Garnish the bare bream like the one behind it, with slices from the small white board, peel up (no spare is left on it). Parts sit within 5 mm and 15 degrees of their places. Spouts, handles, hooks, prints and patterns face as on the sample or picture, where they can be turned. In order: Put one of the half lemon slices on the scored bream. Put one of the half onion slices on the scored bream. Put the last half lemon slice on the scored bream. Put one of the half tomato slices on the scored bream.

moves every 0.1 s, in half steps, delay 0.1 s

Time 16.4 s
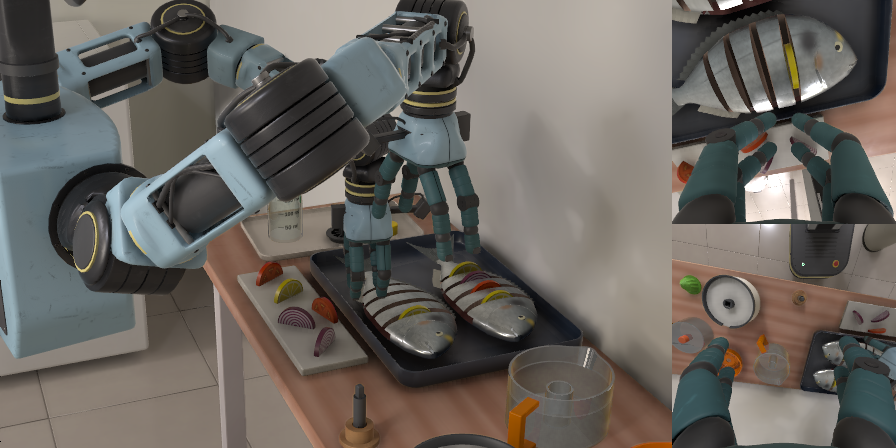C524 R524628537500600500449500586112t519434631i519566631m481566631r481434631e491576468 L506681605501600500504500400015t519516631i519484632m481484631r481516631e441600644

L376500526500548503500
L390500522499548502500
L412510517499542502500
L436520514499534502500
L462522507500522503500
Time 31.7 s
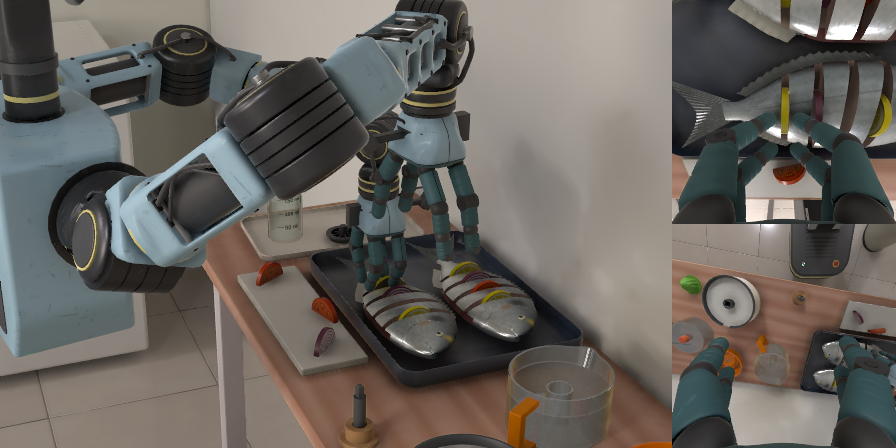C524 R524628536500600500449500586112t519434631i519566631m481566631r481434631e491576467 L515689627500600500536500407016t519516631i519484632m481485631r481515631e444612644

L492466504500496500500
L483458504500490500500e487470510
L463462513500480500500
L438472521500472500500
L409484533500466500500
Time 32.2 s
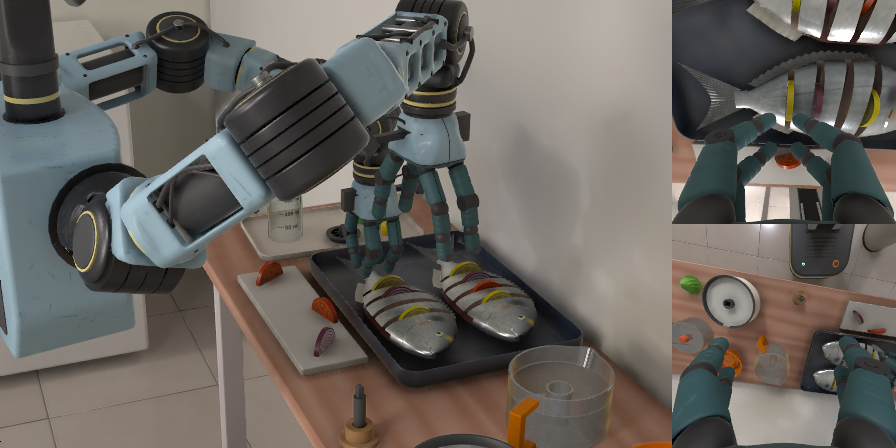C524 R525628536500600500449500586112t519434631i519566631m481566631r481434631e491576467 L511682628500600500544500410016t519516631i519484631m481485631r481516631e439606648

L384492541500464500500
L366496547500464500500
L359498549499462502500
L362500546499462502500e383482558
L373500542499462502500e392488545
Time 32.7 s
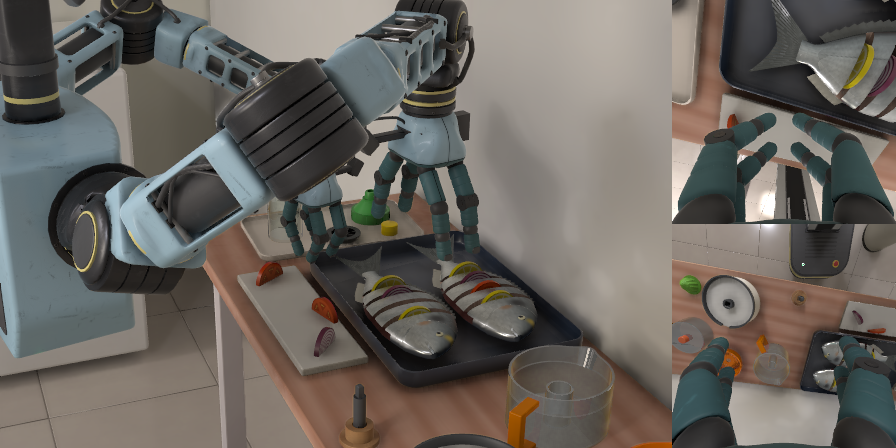C524 R524628537500600500449500586112t519434631i519566631m481566631r481434631e491576467 L486681638501600500565499424016t519516631i519484631m481485631r481516631e418600663

L394506533499466502500e405500535
L418516525500470503500e427518528
L446522517500478503500e455528519
L471520510
L489514504
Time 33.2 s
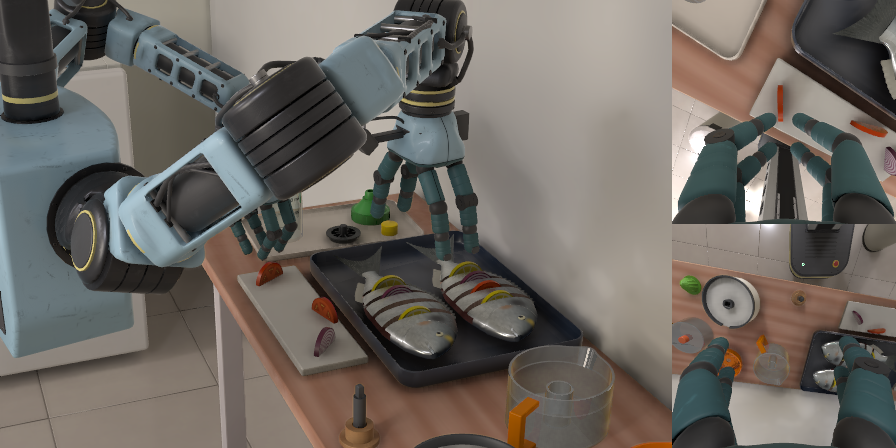C524 R524628537500600500449500586112t519434631i519566631m481566631r481434631e491576468 L470684643500600500579500438016t519516631i519484631m481485631r481516631e403603669

hold
hold
hold
hold
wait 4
L498520499
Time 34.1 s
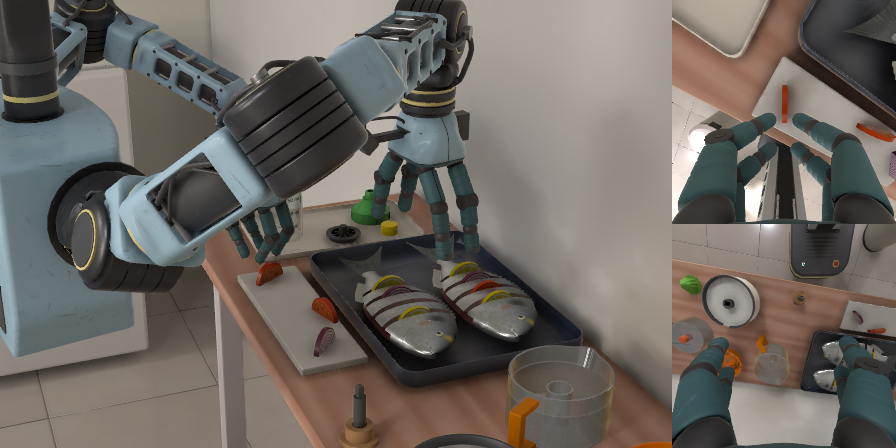C524 R524628537500600500449500586112t519434631i519566631m481566631r481434631e491576468 L470685643500600500579500439016t519516631i519484631m481485631r481516631e403603669

L500538497
L497546497
L498536499
L498522499
hold
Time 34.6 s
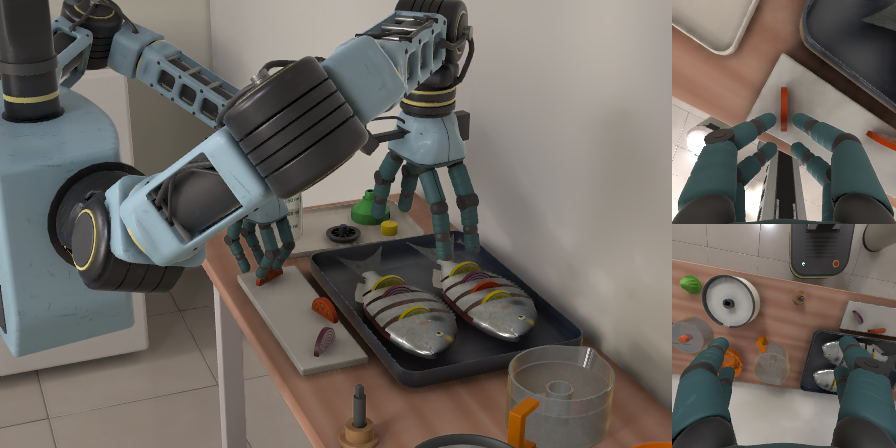C524 R524628537500600500449500586112t519434631i519566631m481566631r481434631e491576468 L470692643500600500579500438016t519516631i519484631m481485631r481516631e405606669

hold
Lt500495500i500504500m500505500r500495500
hold
Lt500495500i500504500r500495500
Lt500495500i500504500m500505500r500495500
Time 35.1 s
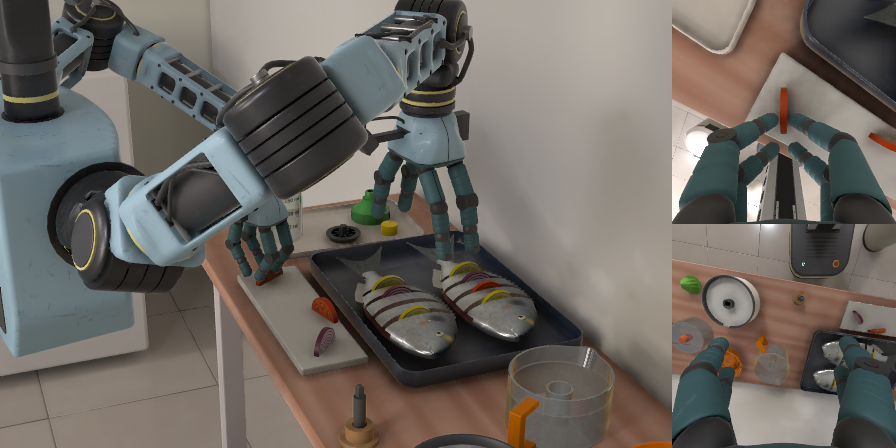C524 R524628537500600500449500586112t519434631i519566631m481566631r481434631e491576468 L470692643500600500579500438008t519512631i519488631m481489631r481511631e405606669

Lt500495500i500504500m500505500r500495500
Lt500495500i500504500m500505500r500495500
Lt500501500i500499500m500505500r500495500
Lt500497498i500506498m500504498r500496498
Lt500494497i500510496m500507496r500493496
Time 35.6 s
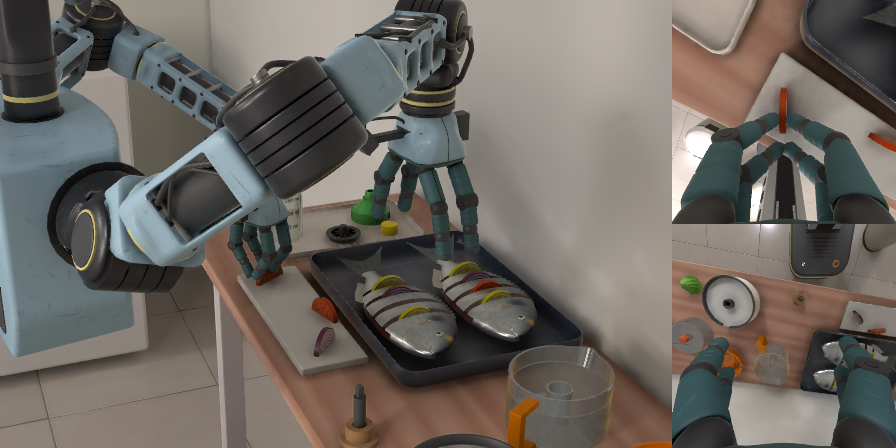C524 R524628537500600500449500586112t519434631i519566631m481566631r481434631e491576468 L470692643500600500579500438005t519509631i519488631m481493631r481507632e405606669

hold
Lr500493496
Lt500494498m500507497r500493497
hold
hold
L497482500
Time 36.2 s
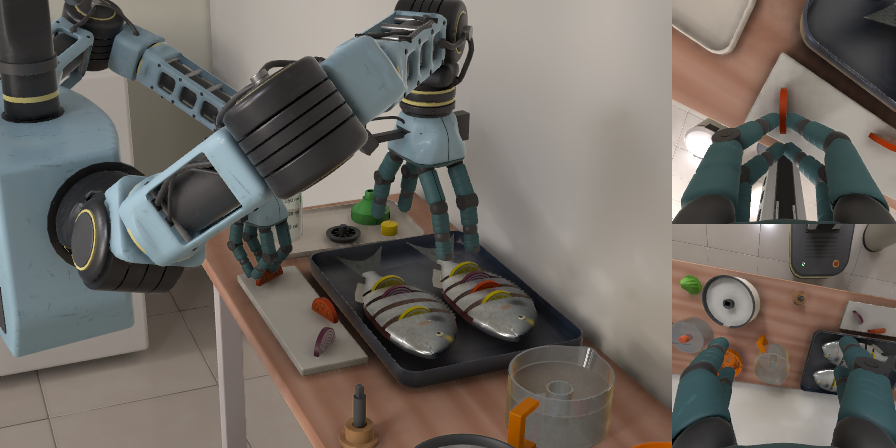C524 R524628537500600500449500586112t519434631i519566631m481566631r481434631e491576468 L470692643500600500579500438003t519508631i519489631m481494630r481506630e405606669

L498462499
L507442495500504500500
L517432489500512500500
L542438472500520500500
L564450458500526500500
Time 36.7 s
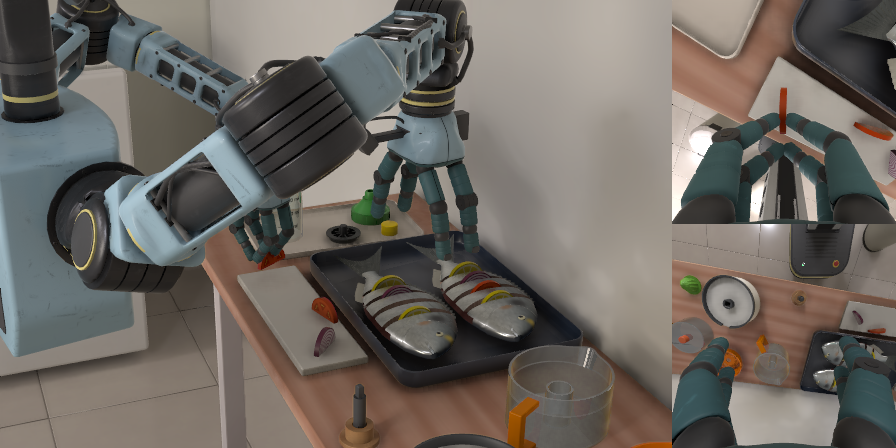C524 R524628537500600500449500586112t519434631i519566631m481566631r481434631e491576468 L473682641500600500576500435003t519508631i519489631m481494630r481506631e406603668

L591470441499530502500e599484460
L609486430500532500500e616490446
L621494421500532500500
L624498418500530497500
L625498417500530497500
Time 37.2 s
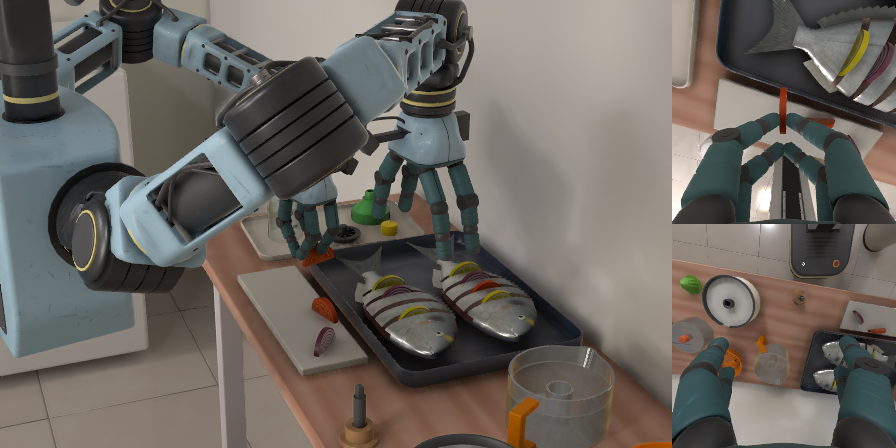C524 R524628537500600500449500586112t519434631i519566631m481566631r481434631e491576468 L494678628499600500560501420003t519508631i519489631m481494630r481506631e428601658

L624500418500532497500
L616500425500532497500
L601502433500530497500
L578510448500528497500
L555520463500522497500
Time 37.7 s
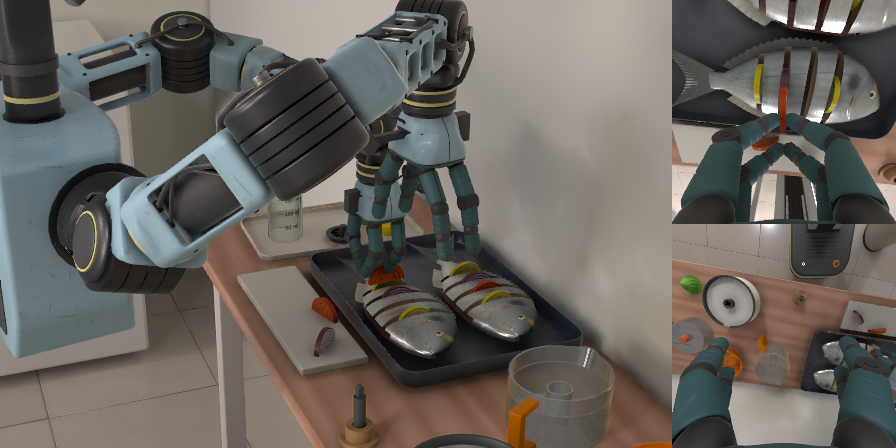C524 R525628536500600500449500586112t519434631i519566631m481566631r481434631e491576468 L517679613499600500542501409003t519508631i519489631m481494630r481506631e447608639

L531522479500514497500
L514518493
hold
hold
hold
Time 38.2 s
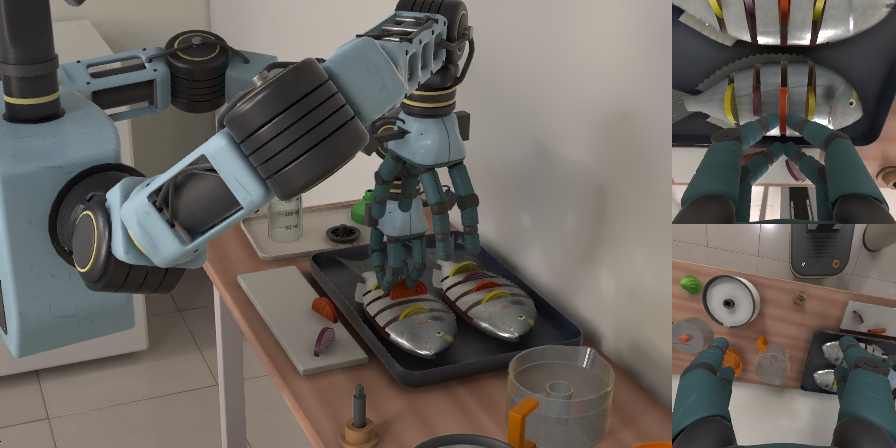C524 R524628537500600500449500586112t519434631i519566631m481566631r481434631e491576468 L521682610500600500536500407003t519508631i519489631m481494630r481506631e450611634

hold
hold
hold
L496498502
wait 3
L496502499500502500500
L496508499
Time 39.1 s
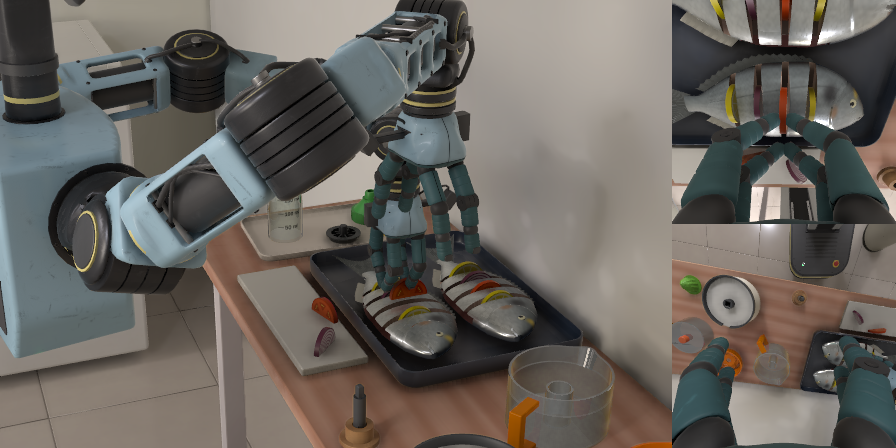C524 R524628536500600500449500586112t519434631i519566631m481566631r481434631e491576468 L521682610500600500536500407003t519508631i519489631m481494630r481506631e450611634

L496518499
L497526500
L497528500
L497524500
L496516502
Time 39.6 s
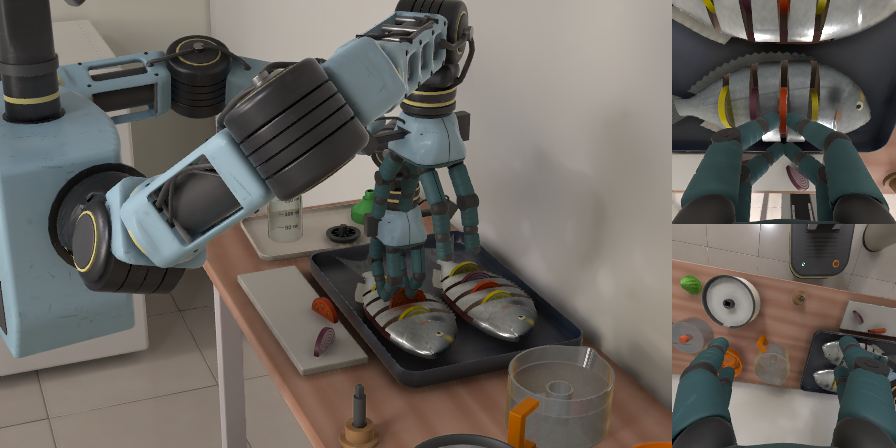C524 R524628536500600500449500586112t519434631i519566631m481566631r481434631e491576468 L521687610500600500535500406003t519508631i519489631m481494630r481506631e450614634

hold
hold
L497500500
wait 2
Lt500497499i500505498m500503499r500496499
Lt500499500i500499500m500499500r500499500
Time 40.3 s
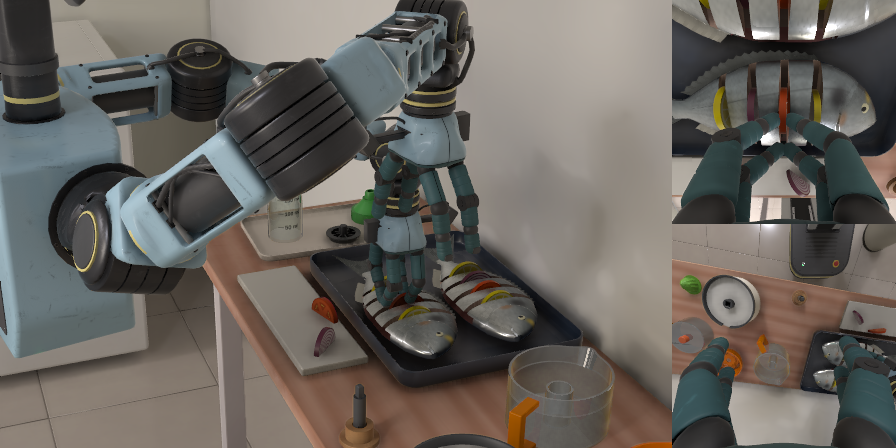C524 R524628536500600500449500586112t519434631i519566631m481566631r481434631e491576468 L521688610500600500535500406003t519508631i519489631m481494630r481506631e450614633

Lt500502500i500498500m500498500r500502500
Lt500504500i500496500m500496500r500504500
Lt500508500i500494500m500493500r500508500
Li500495500
Lt500504500i500499500m500495500r500506500
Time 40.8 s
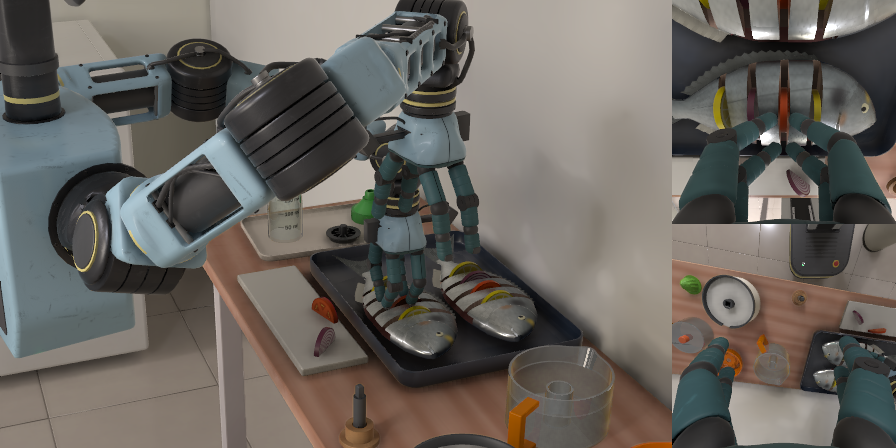C524 R524628536500600500449500586112t519434631i519566631m481566631r481434631e491576468 L521688610500600500535500406016t519515632i519483632m481487631r481513631e450614633

Lm500497500
L497490500
L497476500
L493456502t500507499i500493499m500492500r500508500
L486438507
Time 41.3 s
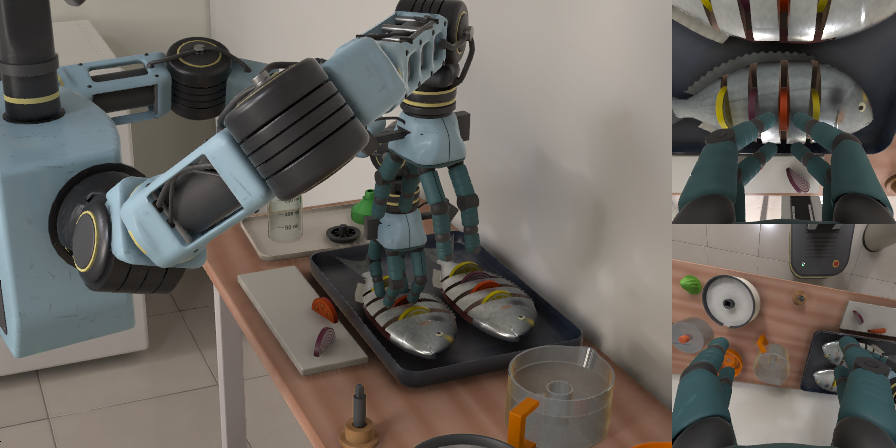C524 R524628536500600500449500586112t519434631i519566631m481566631r481434631e491576468 L521685610500600500535500406018t519517631i519483631m481484631r481517631e450613634

L473424517t500510500i500489500m500489500r500511500
L457414526t500512500i500487500m500487500r500513500
L437412538e448436558
L420414548t500516500i500483500m500483500r500517500e432436568
L408420556t500508500i500491500m500491500r500509500
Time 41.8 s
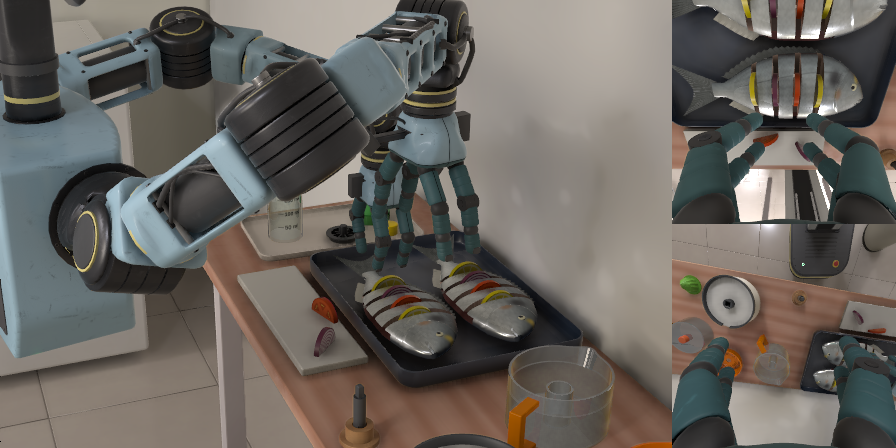C524 R524628536500600500449500586112t519434631i519566631m481566631r481434631e491576467 L513669616501600500535500406051t519534631i519467631m481467631r481533631e442602644

L404432558t500514500i500485500m500485500r500515500
L412444554r500510500
L429460544
L449474530
L470486517
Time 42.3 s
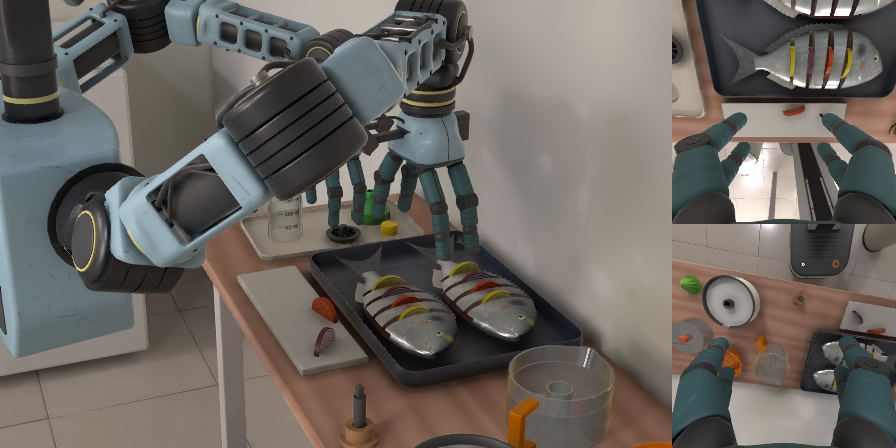C524 R524628537500600500449500586112t519434631i519566631m481566631r481434631e491576467 L497658626501600500535500406079t519548631i519453631m481453631r481547631e427595656

hold
hold
hold
hold
hold
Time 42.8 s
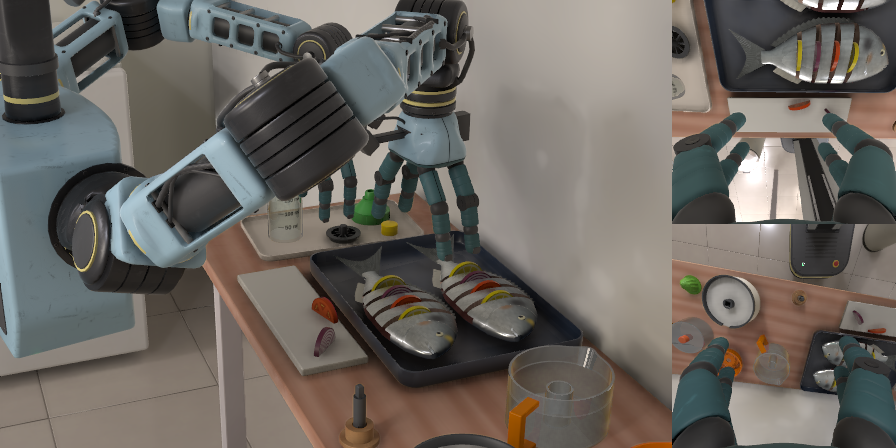C524 R524628537500600500449500586112t519434631i519566631m481566631r481434631e491576468 L496657627500600500535500406079t519548631i519452631m481452631r481548631e425595657

hold
hold
hold
hold
hold
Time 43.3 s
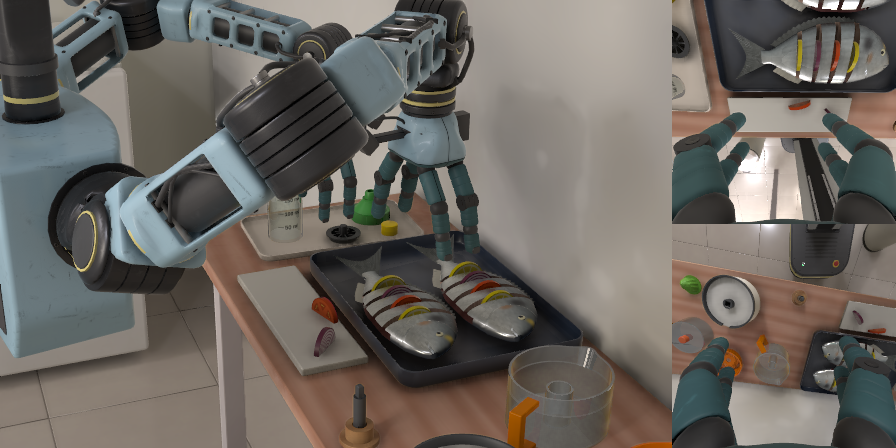C524 R524628537500600500449500586112t519434631i519566631m481566631r481434631e491576468 L496657627500600500535500406079t519548631i519452631m481452631r481548631e425595657

done
